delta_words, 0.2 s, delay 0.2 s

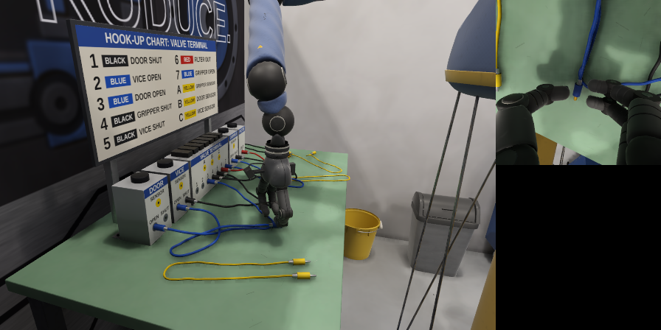R 71 407 717, -1 100 0, -29 0 96, 27, tips 0 -25 158, 15 24 160, -15 25 160. Base. Camera 1287, 0 33 94, 100 0 0

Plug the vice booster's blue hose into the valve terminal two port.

R left 2 down 29 away 1 tipaway 0 open 1t500500500i500500500m500501501 B500500500
